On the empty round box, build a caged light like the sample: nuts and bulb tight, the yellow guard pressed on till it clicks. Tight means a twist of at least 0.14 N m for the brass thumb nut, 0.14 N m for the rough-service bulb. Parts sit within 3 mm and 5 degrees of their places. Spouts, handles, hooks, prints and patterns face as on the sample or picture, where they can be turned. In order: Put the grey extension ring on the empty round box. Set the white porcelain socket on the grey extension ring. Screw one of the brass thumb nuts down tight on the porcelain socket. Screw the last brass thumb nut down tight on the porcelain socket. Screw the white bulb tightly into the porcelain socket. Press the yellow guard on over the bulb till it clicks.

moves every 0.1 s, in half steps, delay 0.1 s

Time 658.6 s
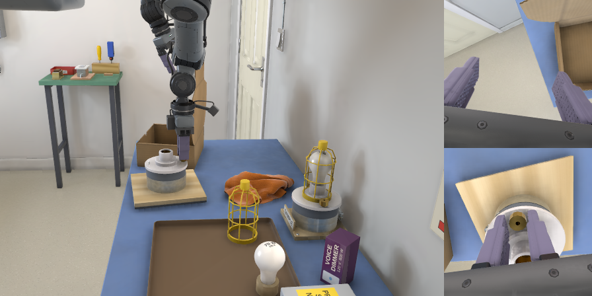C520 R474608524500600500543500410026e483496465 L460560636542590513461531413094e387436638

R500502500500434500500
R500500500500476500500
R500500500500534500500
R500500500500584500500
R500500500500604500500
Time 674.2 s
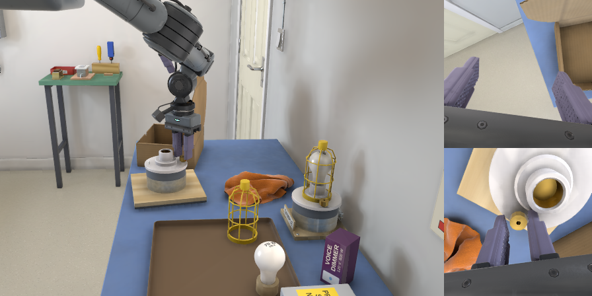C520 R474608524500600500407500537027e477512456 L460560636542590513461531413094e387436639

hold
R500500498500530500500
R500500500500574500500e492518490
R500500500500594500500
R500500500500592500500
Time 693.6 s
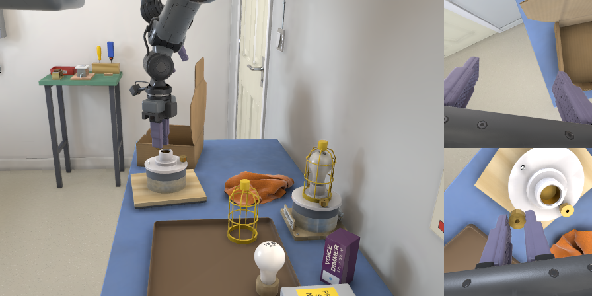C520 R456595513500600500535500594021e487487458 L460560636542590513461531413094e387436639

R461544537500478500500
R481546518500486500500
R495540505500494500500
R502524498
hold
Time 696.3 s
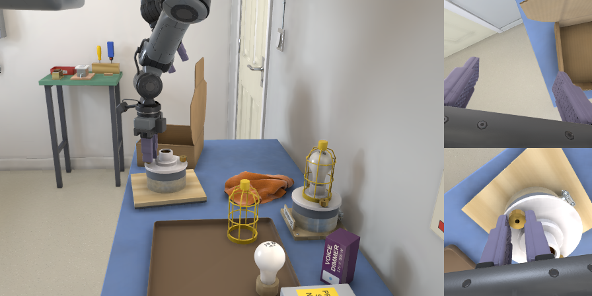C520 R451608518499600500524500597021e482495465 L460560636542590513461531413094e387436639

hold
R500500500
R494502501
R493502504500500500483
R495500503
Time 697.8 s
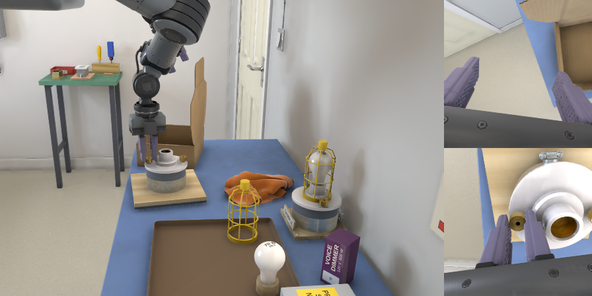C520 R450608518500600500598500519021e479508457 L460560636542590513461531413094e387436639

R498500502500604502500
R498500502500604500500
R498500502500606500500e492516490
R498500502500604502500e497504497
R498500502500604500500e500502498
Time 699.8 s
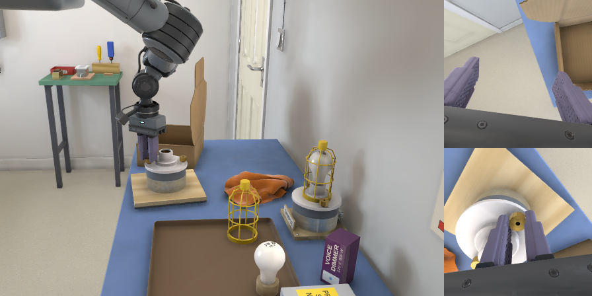C520 R450608518500600500421500561021e475516453 L460560636542590513461531413094e387436639

R498498500500594502510
R498498500500562502506
R498498500500518502500
R498498500500460502500
R500498500500414500500
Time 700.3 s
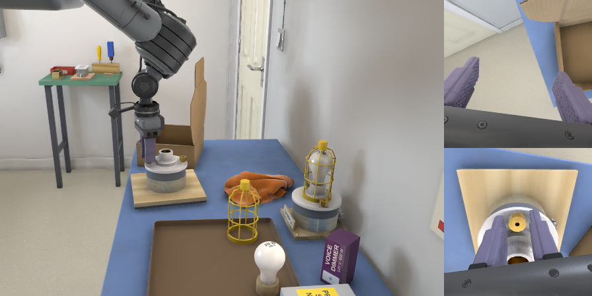C520 R450608518500600500445500584027e474518452 L460560636542590513461531413094e387436639

R500496500500398500500e522466516
R500496500500396500500
R502498500500396500500
R500498500500396500500e518462519
R500498500500396500500
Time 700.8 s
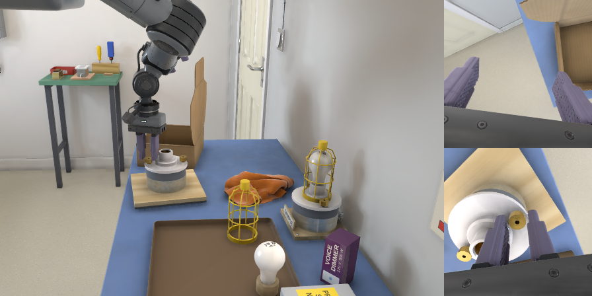C520 R450607518500600500400500500027e479509457 L460560636542590513461531413094e387436639

R500498500500396500500
R498498500500396500500e513460524
R500498500500396500500
R500500500500396500500
R500500500500396500500e504484509
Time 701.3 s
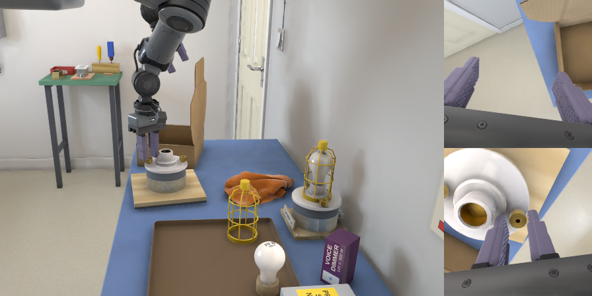C520 R450607518500600500447500415027e482498464 L460560636542590513461531413094e387436639

R500500500502396500500e501502496
R500500498500396500500e501500496
R500500500500396500500e500498500
R500500502500398500500e500502498
R500500500500398500500e502498500
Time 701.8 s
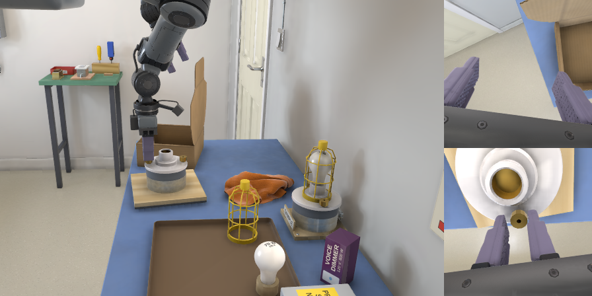C520 R450607518500600500542500409027e482498464 L460560636542590513461531413094e387436639

R500500500500396500500e502496502
R502500500502396500500e500502498
R500500500502396500500e502498498
R500500500500396500500e500498502
R500502500500396500500e498504500
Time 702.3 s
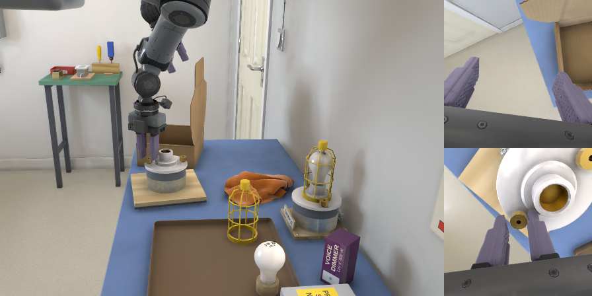C520 R450607518499600500599501486027e482498464 L460560636542590513461531413094e387436639

R500502500500396500500e499508494
R500502500502396500500e500500500
R500504500502396500500e500498502
R500502500500396500500e498506498
R500502500500396500500e499498504
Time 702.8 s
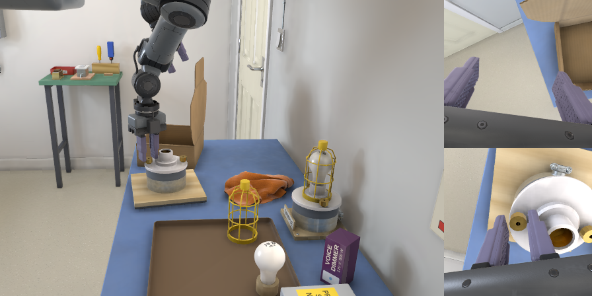C520 R450607518499600500565500576027e482499463 L460560636542590513461531413094e387436639

R500502500500404500484
R500502500500438500500
R500500500500472500500
hold
hold
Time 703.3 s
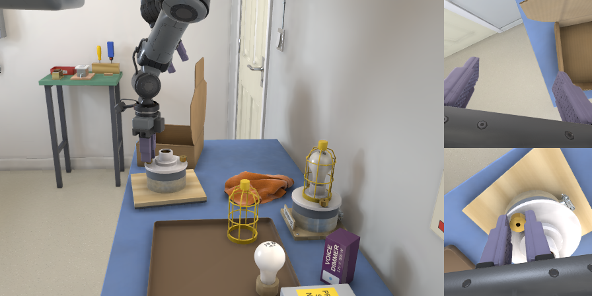C520 R450608518499600500520500598021e482495467 L460560636542590513461531413094e387436639

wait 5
R502502502
hold
hold
R502502502502544500500
R502502502502588500500
R502502502500604500500
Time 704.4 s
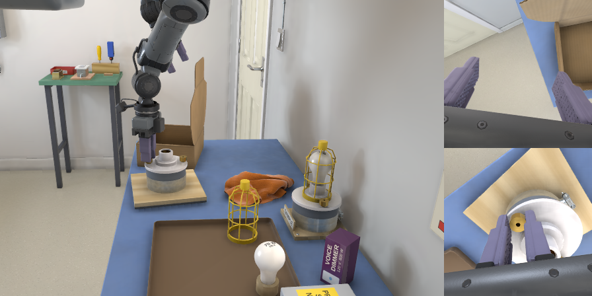C520 R450608518499600500542500591021e482499463 L460560636542590513461531413094e387436639

R502502500500606500500
R502502500500606500500
R500502500500604500500
R500502500500604500500
R500502500498604500500
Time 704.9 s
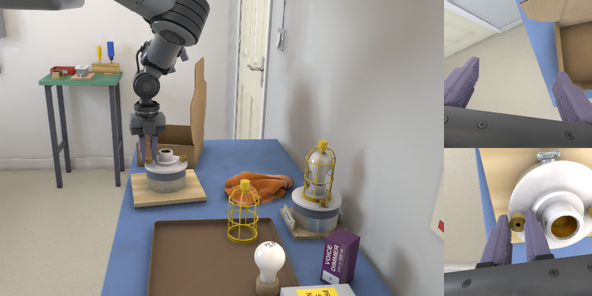C520 R450608518500600501599500513021e479509456 L460560636542590513461531413094e387436639

R500500500498604500500
R500500498500604500500e489522486
R498500498500604500500e494512491
R498500498500604502500e500500500
R498500500500604502500e503494503
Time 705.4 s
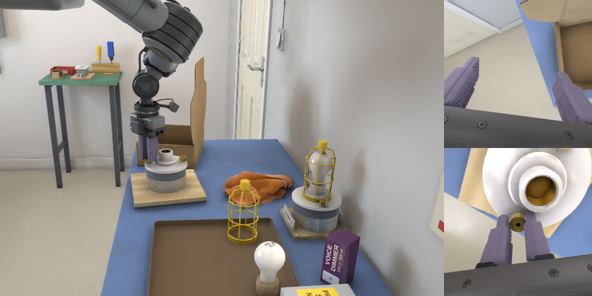C520 R450608518500600500564500423021e476514453 L460560636542590513461531413094e387436639

R498500500500604502500e500500500
R498500500500604502500e500500502
R496500501500604502500e500502500
R496500501500604502500e498502500
R497500503500604502500e498500502
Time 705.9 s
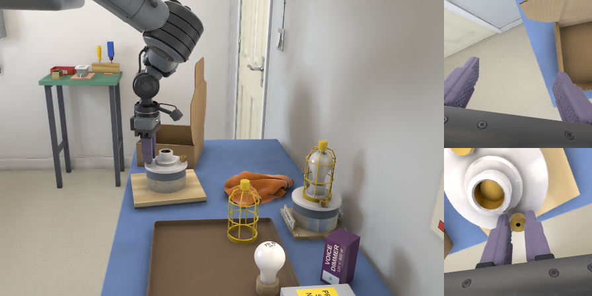C520 R450608518500600500470500405021e476514453 L460560636542590513461531413094e387436639

R497500503500604502500e496504501
R497500503500604502500e500500502
R497500503500604502500e498502500
R498500502500604502500e498502500
R499500504500604502500e500500502
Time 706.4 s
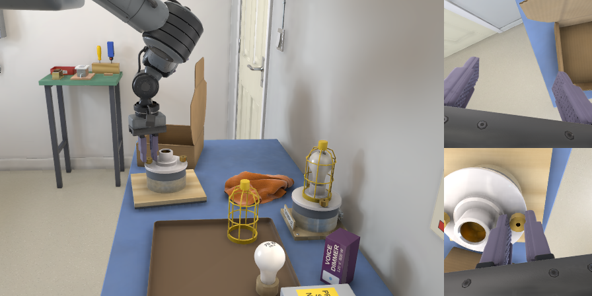C520 R450608517500600500404500474021e476514453 L460560636542590513461531413094e387436639

R499500504500604502500e498504498
R499500504500604502500e500500500
R499500504500604502500e497506495
R501500504502604502500
R501500504502598500510
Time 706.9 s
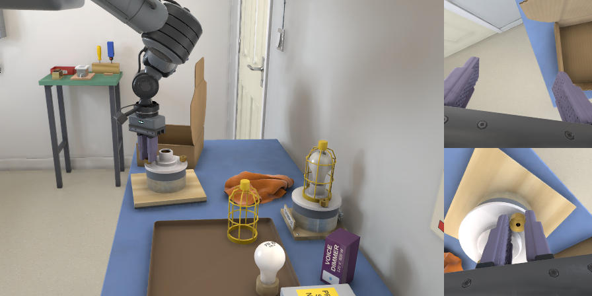C520 R450608517500600499425500567020e474517452 L460560636542590513461531413094e387436639

R501500504502566500506
hold
R501498504502464502500e511484506
R500498502500414500500
R502498500500394500500
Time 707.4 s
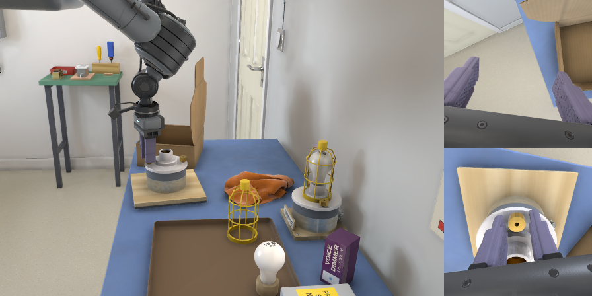C520 R450608518500600500438500579027e475517453 L460560636542590513461531413094e387436639

R500498498500392500500e521464514
R502496498502394500500
R500496500500392500500
R500498500500392500500e516460525
R500498500500392500500
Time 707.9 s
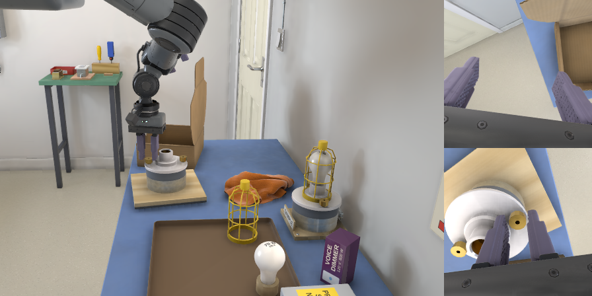C520 R450607518500600500401500487027e480506458 L460560636542590513461531413094e387436639

R500498500500392500500
R498500500500394500500e510460529
R500500500500392500500e508470519
R502500500500392500500e504488507
R500500500500394500500e502498500
